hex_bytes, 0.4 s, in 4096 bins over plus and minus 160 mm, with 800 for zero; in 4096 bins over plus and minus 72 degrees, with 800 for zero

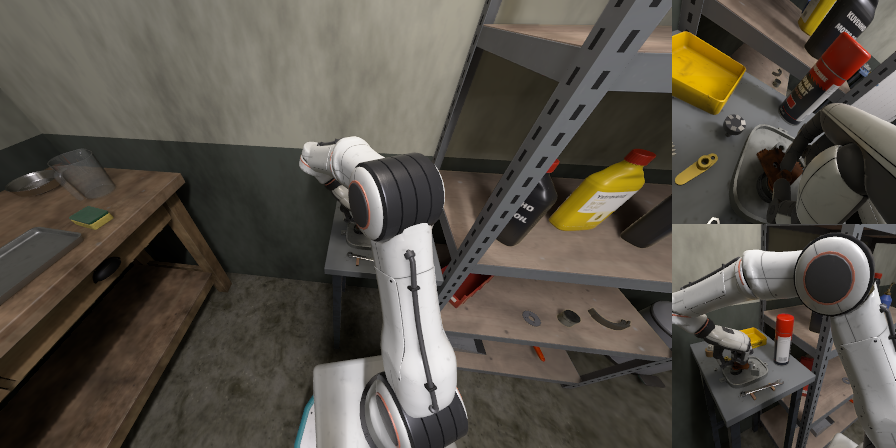R 90 573 574, 6 100 -2, 95 -6 -30, 3, tips 24 49 155, 26 82 157, 9 63 89, -14 61 79, -31 59 72. Base. Camera 616, 0 70 71, 100 0 0

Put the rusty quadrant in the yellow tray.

7F680A767800800800FF480081A8007FA7D77F5800800800800800800800800800800800800
